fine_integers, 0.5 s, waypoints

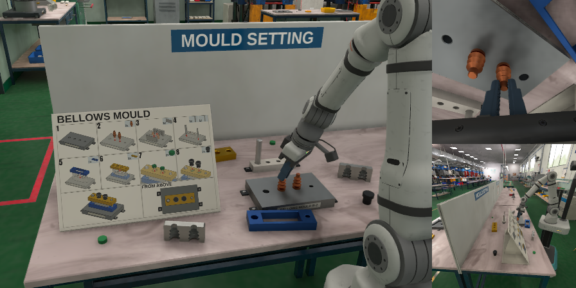R 289 -368 81, 32 -14 -94, 43 90 1, 11. Base. Camera 279 595 622, 19 -88 -43, -97 -22 2
28915,-36757,8103,6125,27221,-1011,1112,0,0,0

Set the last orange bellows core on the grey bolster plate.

28932,-36757,7969,6058,27283,-1093,2456,-25,0,6
